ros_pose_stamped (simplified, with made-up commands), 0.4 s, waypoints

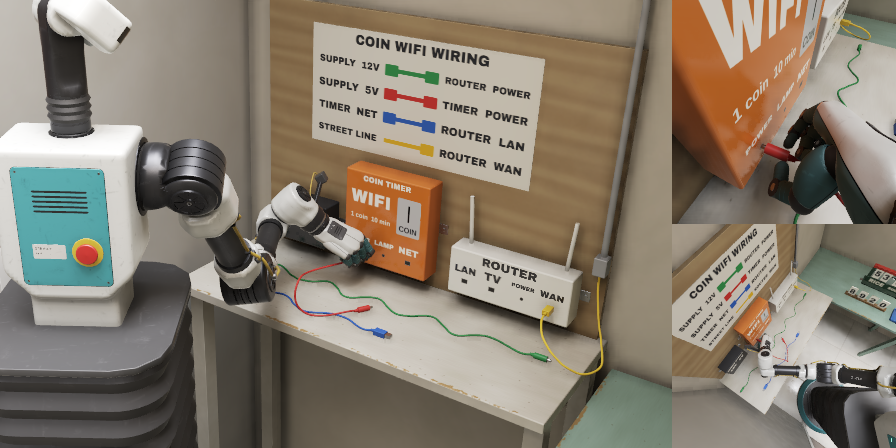R 538 -469 62, 46 -23 -86, -45 -89 0, 8, tips 17 31 106, 18 64 108, 6 43 73, -10 42 65, -21 39 59. Base. Camera -1283 -400 969, 91 -1 -41, 0 -100 2
pose: {position: {x: 0.5376, y: -0.4690, z: 0.0619}, orientation: {x: 0.937, y: -0.223, z: 0.262, w: 0.060}}
gripper: {position: 0.0078}
thumb: {thumb_x: 0.0173, thumb_y: 0.0306, thumb_z: 0.1061}
index: {index_x: 0.0176, index_y: 0.0637, index_z: 0.1083}
middle: {middle_x: 0.0059, middle_y: 0.0431, middle_z: 0.0735}
ring: {ring_x: -0.0097, ring_y: 0.0418, ring_z: 0.0646}
little: {little_x: -0.0208, little_y: 0.0385, little_z: 0.0586}
base: {forward: 0.0000, left: 0.0000, turn_left: 0.000}

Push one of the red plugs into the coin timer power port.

pose: {position: {x: 0.5345, y: -0.4671, z: 0.0618}, orientation: {x: 0.937, y: -0.223, z: 0.262, w: 0.060}}
gripper: {position: 0.0077}
thumb: {thumb_x: 0.0169, thumb_y: 0.0298, thumb_z: 0.1063}
index: {index_x: 0.0175, index_y: 0.0631, index_z: 0.1082}
middle: {middle_x: 0.0059, middle_y: 0.0439, middle_z: 0.0748}
ring: {ring_x: -0.0097, ring_y: 0.0408, ring_z: 0.0651}
little: {little_x: -0.0205, little_y: 0.0386, little_z: 0.0587}
